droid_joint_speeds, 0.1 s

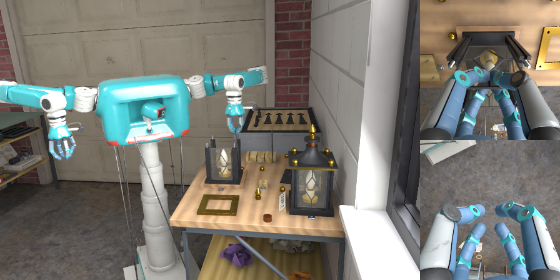R joints 70 100 -66 132 -78 82 -64, 317 -377 226, 0 0 -100, 40 -92 0, 22, tips 0 -18 123, 18 0 124, 0 18 124, -17 0 123. L joints 71 82 -60 120 -82 90 67, 389 333 234, 2 0 -100, 98 22 2, 2, tips 0 8 123, 8 0 122, 0 -7 123, -7 0 123. Torso joints 525. Base. Camera 1685 -244 645, -90 32 -30, 35 94 -6

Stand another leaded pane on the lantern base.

[0.00, 0.00, 0.00, 0.00, 0.00, 0.00, 0.00, 0.82, 0.000, 0.000, 0.000, 0.000, 0.000, 0.000, 0.000, 0.000, 0.000, 0.000, 0.000, 0.000, -0.28, -0.11, -0.14, 0.03, -0.34, -0.26, 0.05, 1.00, 0.000, 0.000, 0.000, 0.000, 0.000, 0.000, 0.000, 0.000, 0.000, 0.000, 0.000, 0.000, 0.000, 0.000, 0.000, 0.00]
